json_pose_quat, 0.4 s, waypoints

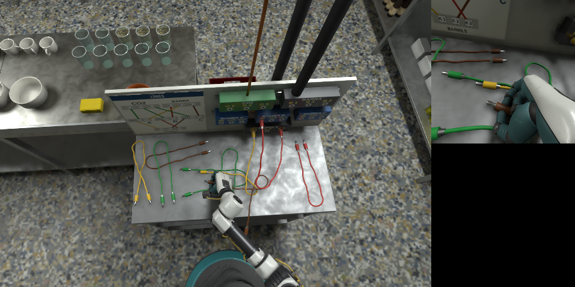R 483 -320 837, 39 26 -88, 57 -82 1, 2, tips 19 34 106, 18 57 108, 6 44 69, -10 41 63, -21 40 56. Base. Camera 276 -160 2003, 26 -24 -93, -69 -72 -1
{"arm": {"position": [0.483, -0.320, 0.837], "rotation": [0.069, -0.925, -0.292, -0.232], "gripper": 0.002, "thumb": [0.019, 0.034, 0.106], "index": [0.018, 0.057, 0.108], "middle": [0.006, 0.044, 0.069], "ring": [-0.010, 0.041, 0.063], "little": [-0.021, 0.040, 0.056]}, "base": [0.000, 0.000, 0.000]}

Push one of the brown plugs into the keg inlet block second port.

{"arm": {"position": [0.482, -0.318, 0.831], "rotation": [0.072, -0.926, -0.290, -0.232], "gripper": 0.000, "thumb": [0.021, 0.056, 0.092], "index": [0.024, 0.036, 0.093], "middle": [0.006, 0.044, 0.065], "ring": [-0.010, 0.041, 0.059], "little": [-0.021, 0.040, 0.053]}}
